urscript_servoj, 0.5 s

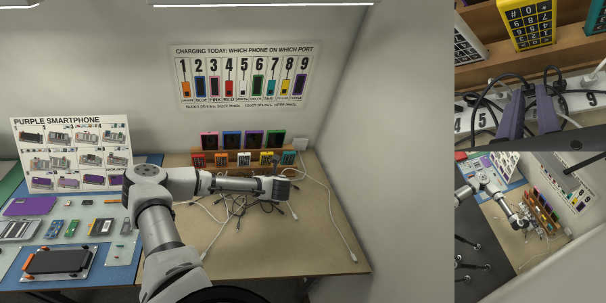R joints -33 80 114 112 -22 -74 -99, 783 -170 57, 73 0 -69, 0 -100 1, 15. Torso joints 687. Base. Head -3 44. Camera 252 -4 722, 72 -3 -69, -5 -100 0
servoj([-0.5789, 1.3944, 1.9838, 1.9561, -0.3881, -1.2831, -1.7296])
rq_move(221)
set_torso([0.687])
set_base([0.000, 0.000, 0.0000])
set_head([-0.0466, 0.7669])

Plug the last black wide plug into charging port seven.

servoj([-0.5709, 1.3878, 2.0050, 1.9359, -0.3734, -1.2661, -1.7447])
rq_move(254)
set_base([0.000, 0.000, 0.0006])
